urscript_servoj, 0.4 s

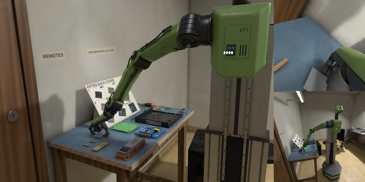R joints -57 58 59 -14 131, 5 -706 2, 0 0 -100, 11 -99 0, 34, tips 15 12 110, 15 81 111, 6 43 75, -10 40 66. Torso joints 867. Base. Camera 973 80 534, -85 -47 -22, -48 88 -3
servoj([-1.0026, 1.0110, 1.0269, -0.2440, 2.2780])
rq_move(164)
set_thumb([0.015, 0.012, 0.110])
set_index([0.015, 0.081, 0.111])
set_middle([0.006, 0.043, 0.075])
set_ring([-0.010, 0.040, 0.066])
set_torso([0.867])
set_base([0.000, 0.000, 0.0000])

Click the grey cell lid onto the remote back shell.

servoj([-0.9999, 1.0080, 1.0250, -0.2443, 2.2742])
rq_move(176)
set_thumb([0.016, 0.017, 0.106])
set_index([0.016, 0.076, 0.107])
set_ring([-0.010, 0.041, 0.067])
set_torso([0.868])
